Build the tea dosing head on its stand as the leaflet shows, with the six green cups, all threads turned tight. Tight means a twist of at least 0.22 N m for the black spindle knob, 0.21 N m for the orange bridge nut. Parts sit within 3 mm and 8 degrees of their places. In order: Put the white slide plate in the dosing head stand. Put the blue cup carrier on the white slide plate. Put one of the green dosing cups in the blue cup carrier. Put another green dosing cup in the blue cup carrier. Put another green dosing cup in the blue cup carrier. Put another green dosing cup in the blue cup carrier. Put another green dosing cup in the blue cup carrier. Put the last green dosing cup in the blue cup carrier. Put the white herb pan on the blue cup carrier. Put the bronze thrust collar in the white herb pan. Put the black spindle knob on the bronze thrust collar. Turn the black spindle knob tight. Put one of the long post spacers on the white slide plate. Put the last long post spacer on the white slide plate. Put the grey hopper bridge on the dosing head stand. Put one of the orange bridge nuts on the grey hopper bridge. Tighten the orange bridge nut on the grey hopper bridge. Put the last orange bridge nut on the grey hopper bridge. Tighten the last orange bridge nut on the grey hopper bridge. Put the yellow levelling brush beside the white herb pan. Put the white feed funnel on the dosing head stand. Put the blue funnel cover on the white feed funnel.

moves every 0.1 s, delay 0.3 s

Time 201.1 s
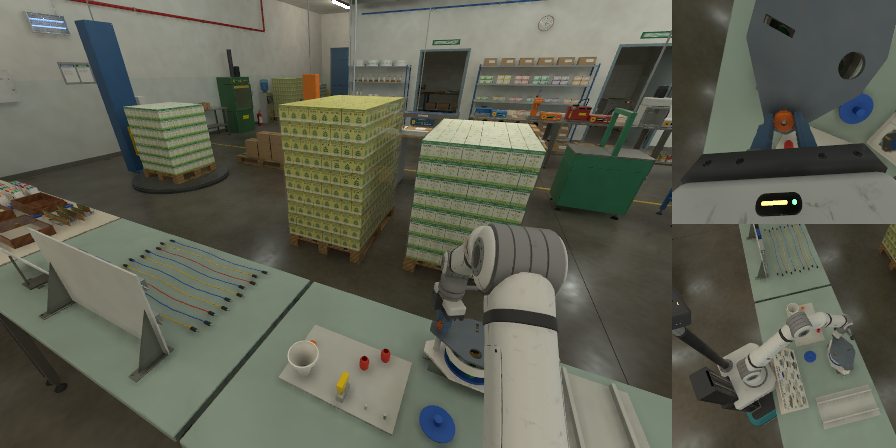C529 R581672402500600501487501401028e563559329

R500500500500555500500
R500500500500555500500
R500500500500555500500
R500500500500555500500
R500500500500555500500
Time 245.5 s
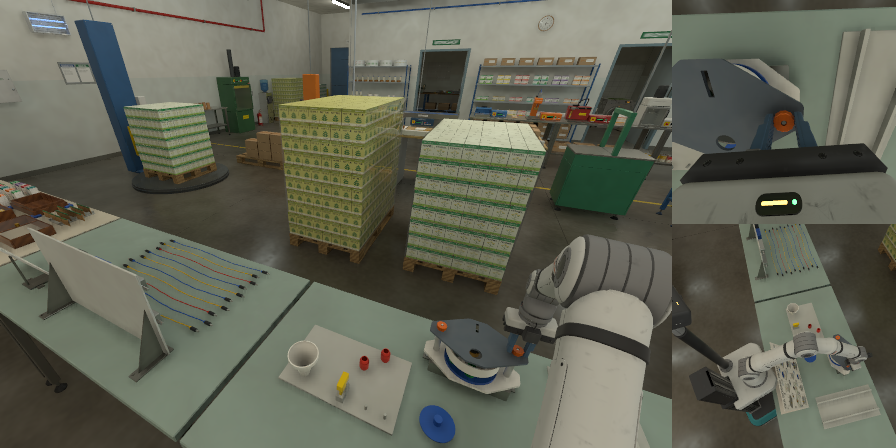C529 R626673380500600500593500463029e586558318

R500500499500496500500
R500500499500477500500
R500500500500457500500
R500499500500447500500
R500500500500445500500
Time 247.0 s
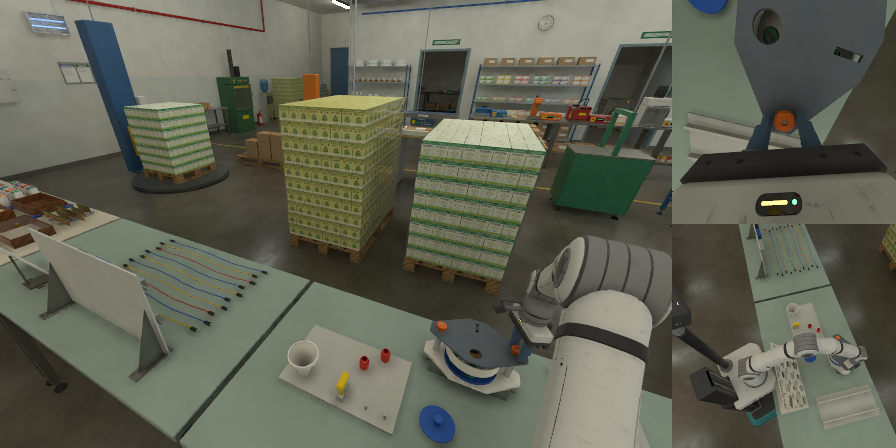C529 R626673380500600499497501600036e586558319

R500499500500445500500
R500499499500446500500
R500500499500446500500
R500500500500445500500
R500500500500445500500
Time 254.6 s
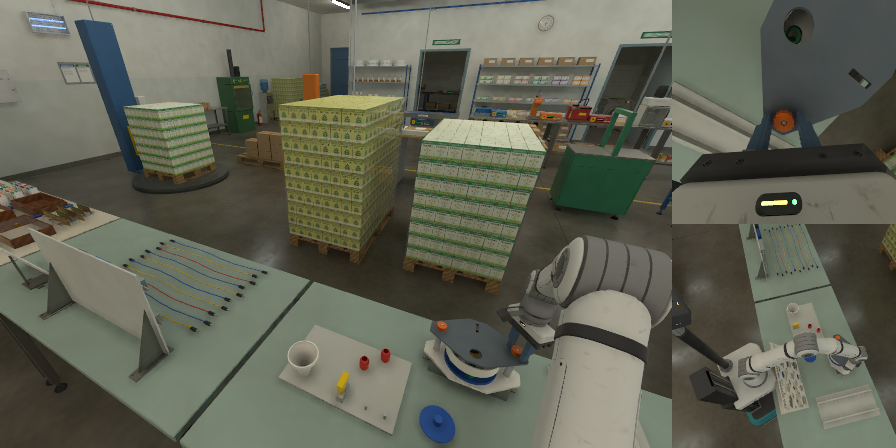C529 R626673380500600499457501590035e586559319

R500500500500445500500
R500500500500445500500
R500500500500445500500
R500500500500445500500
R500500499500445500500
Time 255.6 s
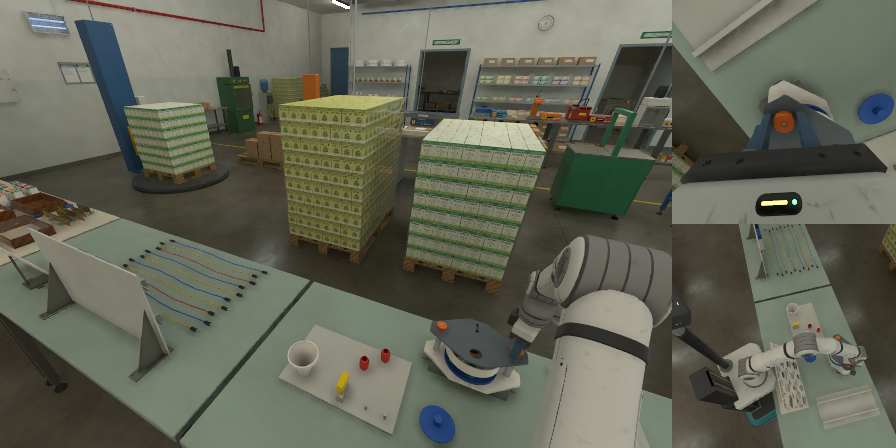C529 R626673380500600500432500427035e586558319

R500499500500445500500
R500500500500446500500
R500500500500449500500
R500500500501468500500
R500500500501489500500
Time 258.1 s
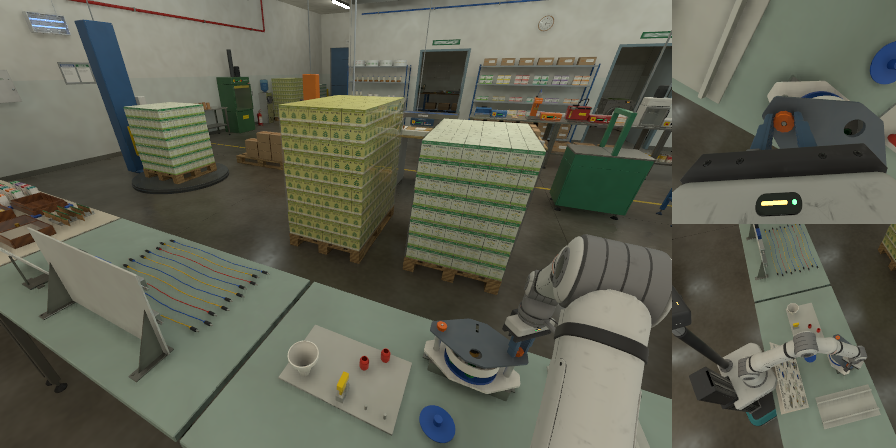C529 R626673380501600500400501494028e586558319

R500500500500555500500
R500500500500555500500
R500500500501555500500
R500500500501555500500
R500500500500555500500
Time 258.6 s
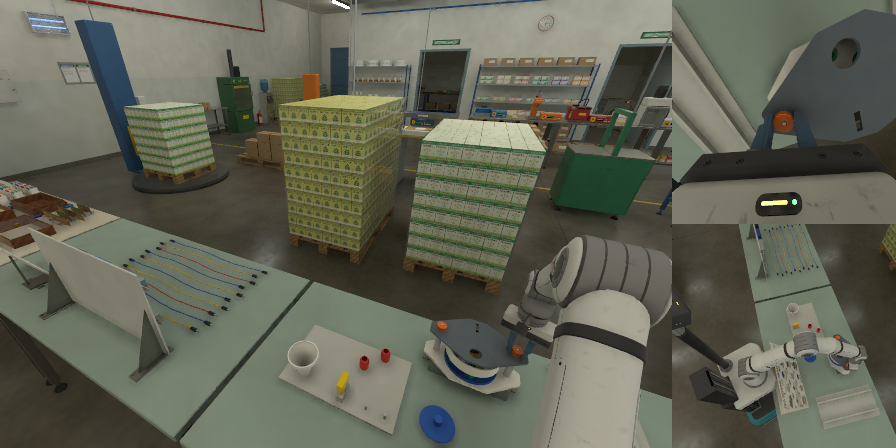C529 R626673380500600499444501583028e586559319

R500500500501555500500
R500500500501555500500
R500500499501555500500
R500500499501555500500
R500500499500555500500
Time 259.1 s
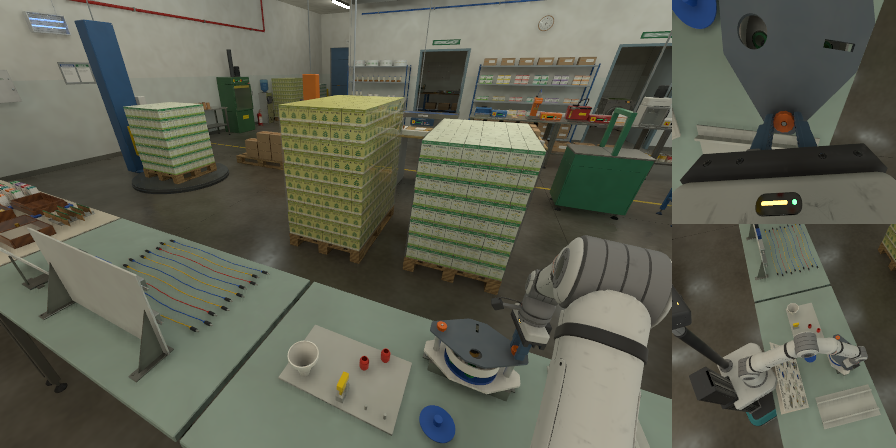C529 R626673380499600499532501595028e586559319

R500500499500554500500
R500500499500554500500
R500500499500555500500
R500500499500552500500
R500500499500532500500
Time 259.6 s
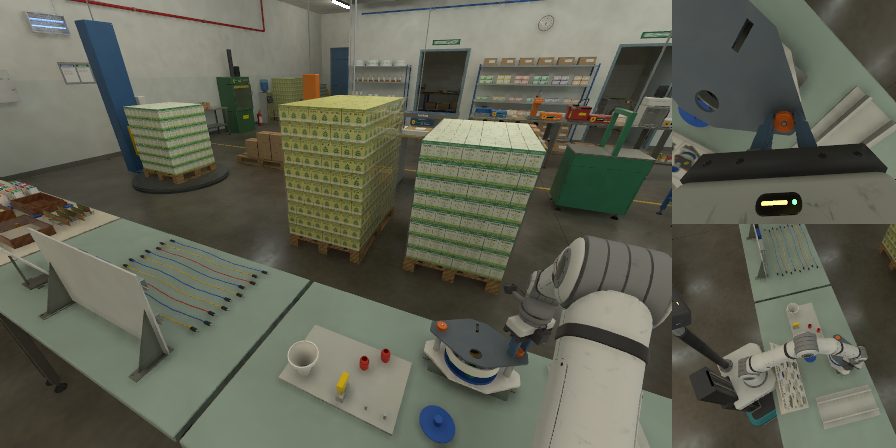C529 R626673380499600500599501512028e587559319

R500500499500511500500
hold
hold
R500500499500500500510
R500500499500500500507
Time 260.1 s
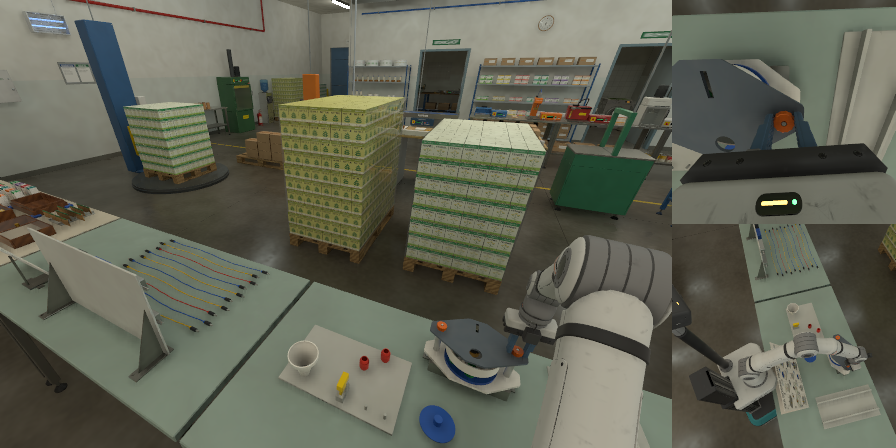C529 R626673380499600501593501463028e587558318

hold
hold
R500500500500496500500
R500500500500477500500
R500500500500456500500
R500499500500447500500
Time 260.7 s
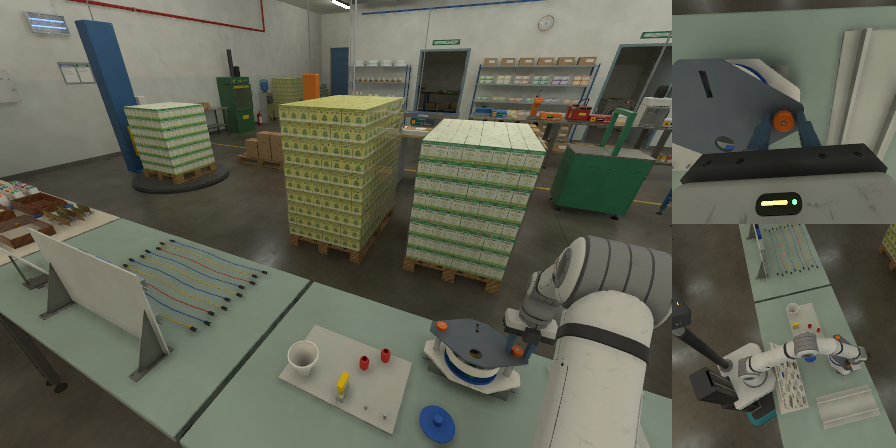C529 R626673380499600501593501463035e587558318

R500499500500446500500
R500500500500445500500
R500500500500445500500
R500500500500445500500
R500500500500445500500
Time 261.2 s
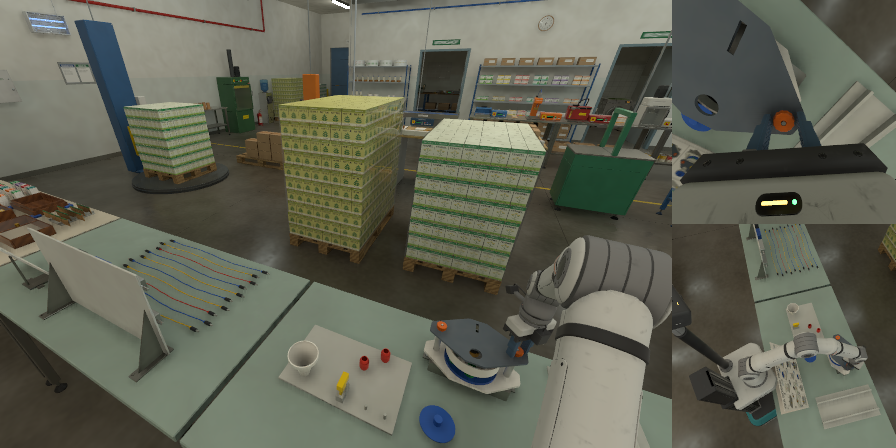C529 R626673380499600500594501535035e587559319

R500500499500446500500
R500499499500446500500
R500499500500445500500
R500500500500445500500
R500500500500445500500
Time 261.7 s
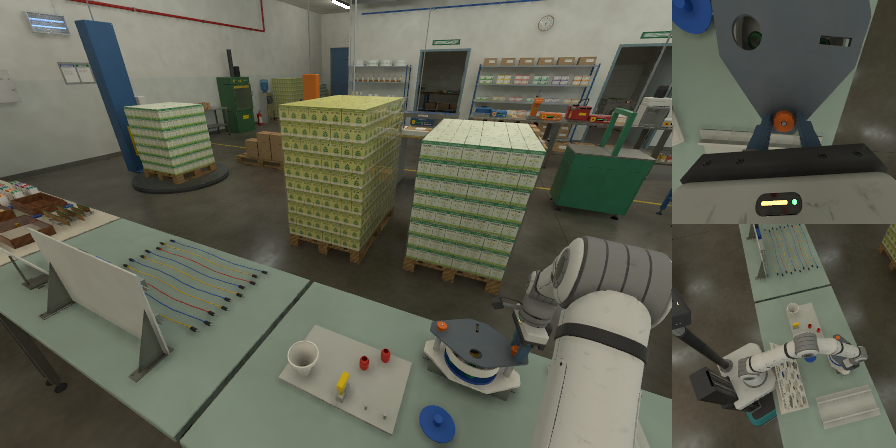C529 R626674380500600499508501600035e587559319

R500500500500445500500
R500500500500445500500
R500500500500446500500
R500500499500446500500
R500499499500445500500
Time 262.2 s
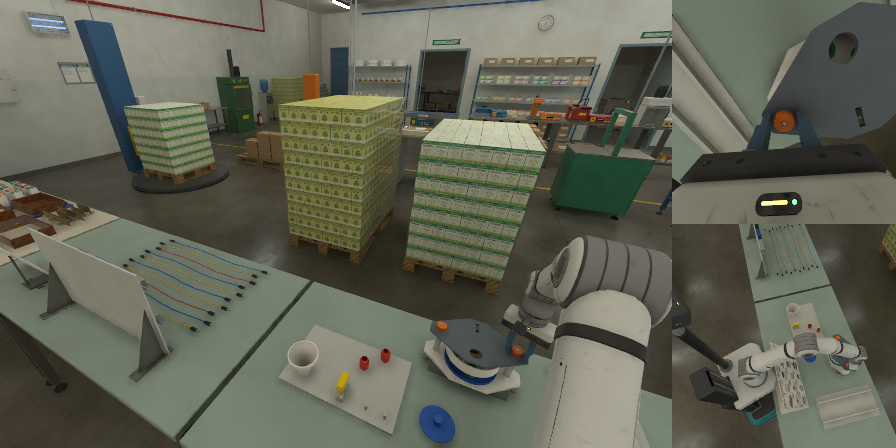C529 R626673380500600499425501566035e586559319

R500499500500445500500
R500500500500445500500
R500500500500445500500
R500500500500446499500
R500500500500446499500
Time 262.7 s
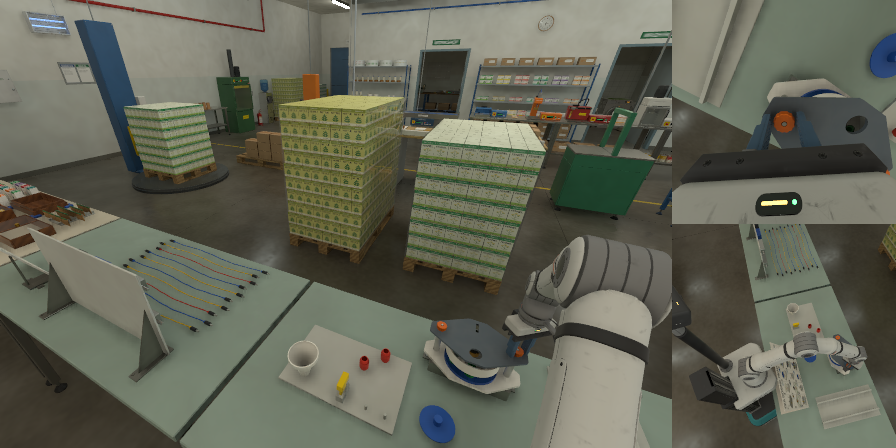C529 R626673380500600500405500470035e586558319

R500500500500445500500
R500499500500445500500
R500499500500445500500
R499500500500445500500
R500500500500449500500
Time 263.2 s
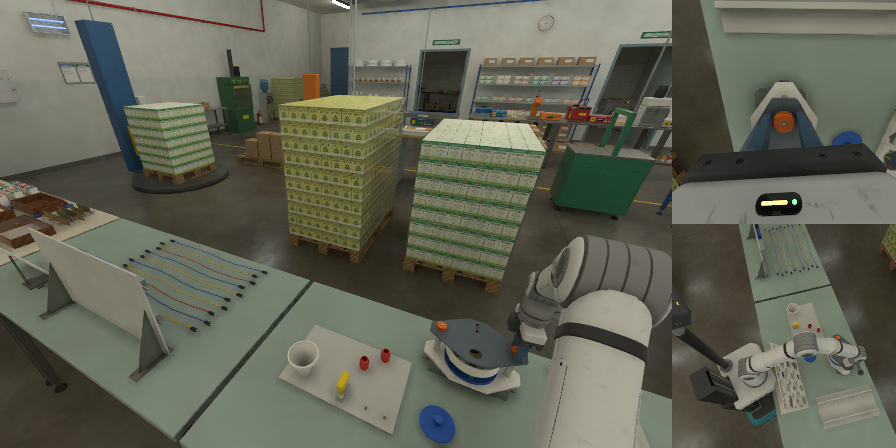C529 R626674380501600500487500401035e586558319

R500500500500468500500
hold
hold
R500500500500500500465
hold
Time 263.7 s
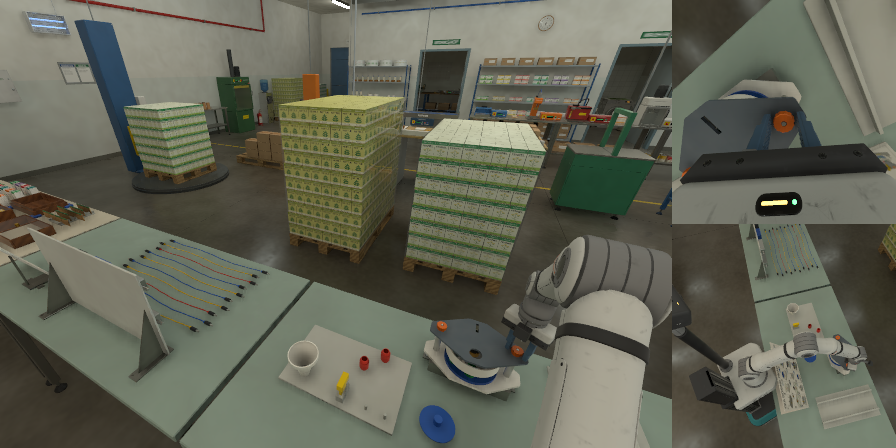C529 R626673380500600501562500421035e586558319

hold
hold
hold
hold
R500499500500504500500
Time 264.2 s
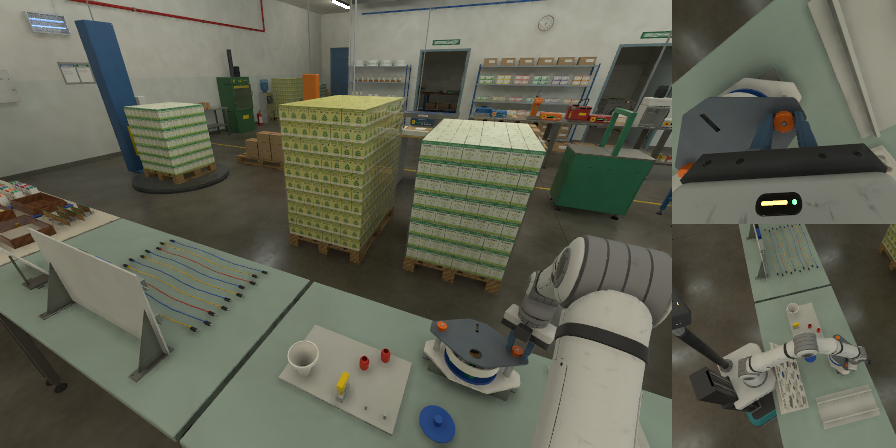C529 R626674380500600500562500422029e586558319

R500499500500523500500
R500499500500543500500
R500500500500552500500
R500500500500554500500
R500500500500555500500
R500500500500555500500
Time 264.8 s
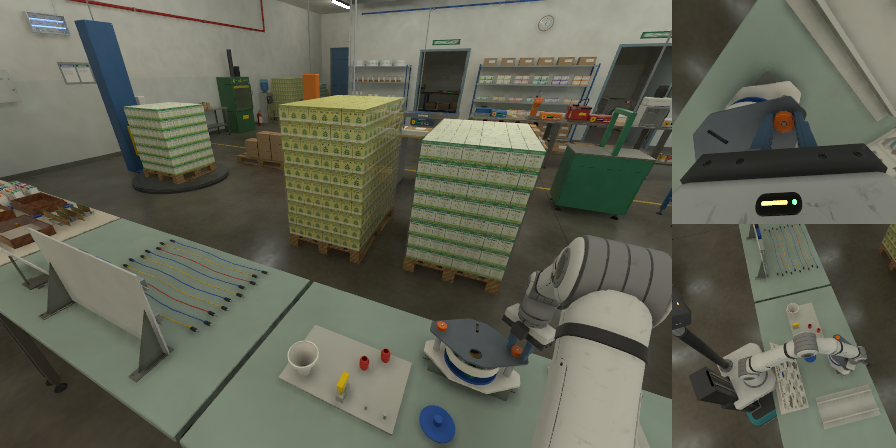C529 R626674380500600500533500406029e586558319

R500500500500554500500
R500500500500554500500
R500500500500555500500
R500500500500555500500
R500500500500554500500
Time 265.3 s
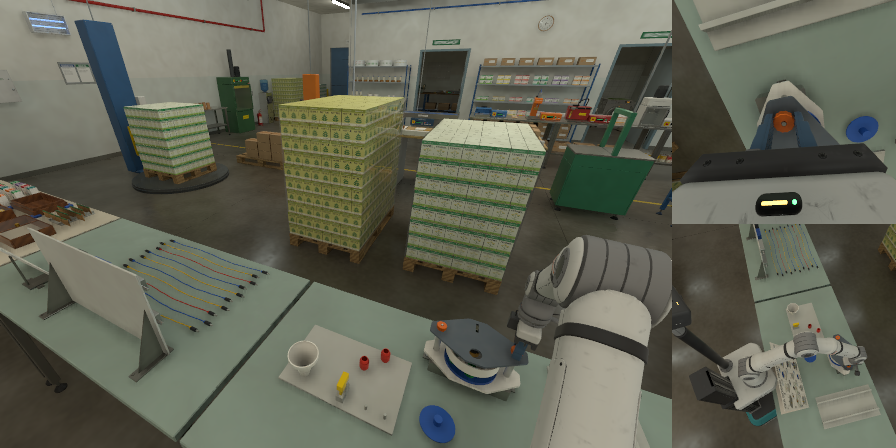C529 R626674380501600500429500429029e586559319

R500500500500554500500
R500500500500554500500
R500500500500555500500
R500500500500555500500
R500500499500555500500
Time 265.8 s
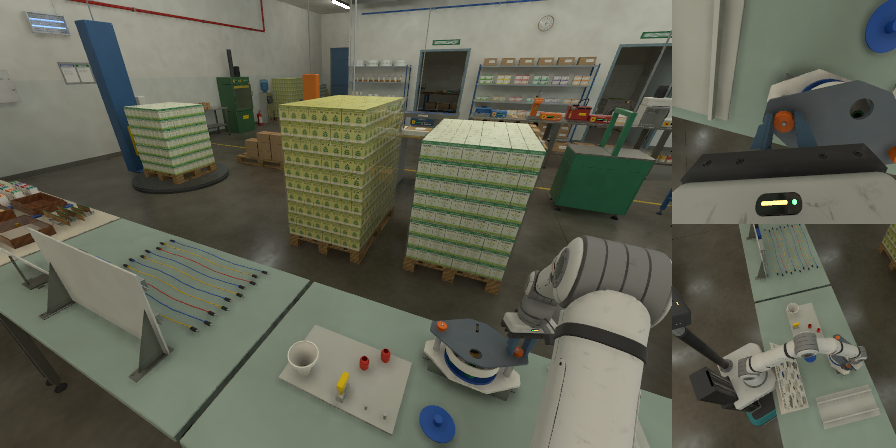C529 R626674380500600499401500513029e586559319

R500500499500555500500
R500500499500552500500
R501500500500533500500
R501500500500513500500
hold
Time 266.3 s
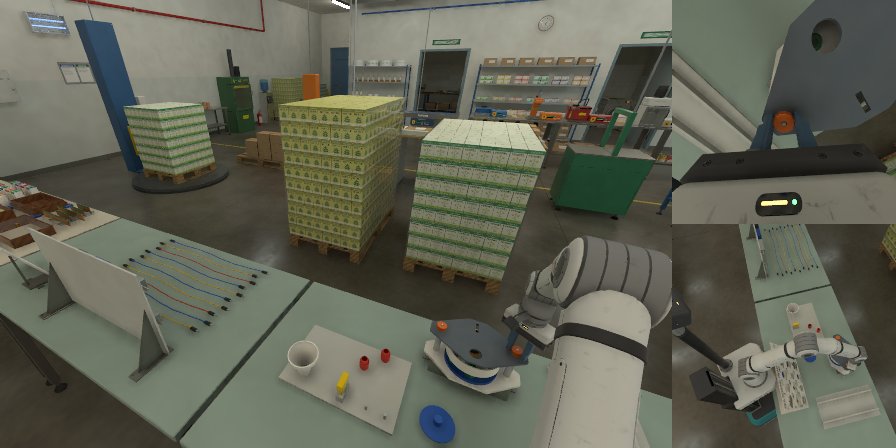C529 R626674380500600499468500595029e587559319

hold
R500500499500501500510
R500500499500501500507
hold
R500499500
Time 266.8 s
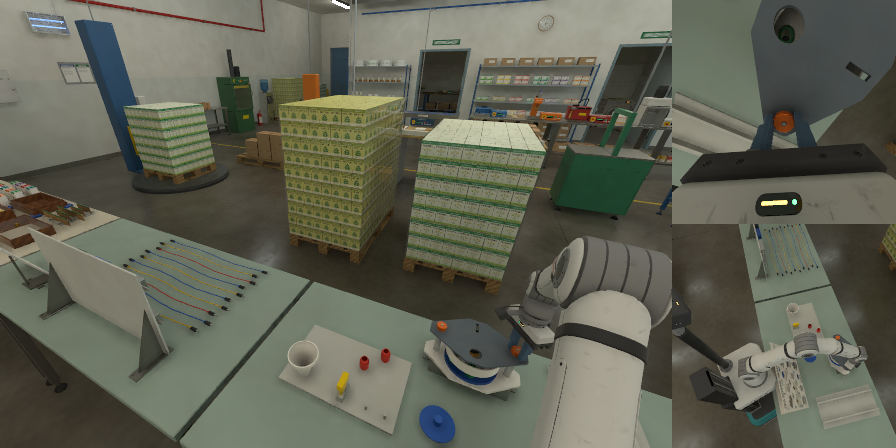C529 R626674380499600500486500599028e587559319

hold
hold
hold
R499493500
R495485500
R481480499
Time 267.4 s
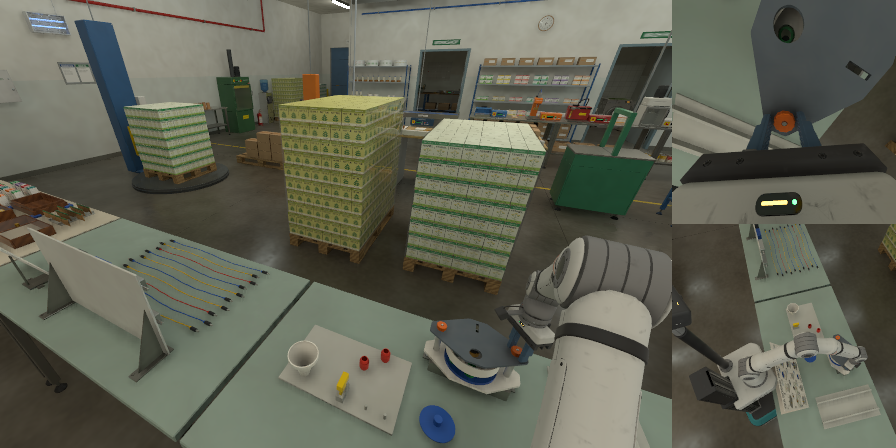C529 R626674380499600499487500599035e587559319

R467481497500499500495
R461488497500493500500
R460497497500486500500
R455504497500484500500
R449506497500485500500
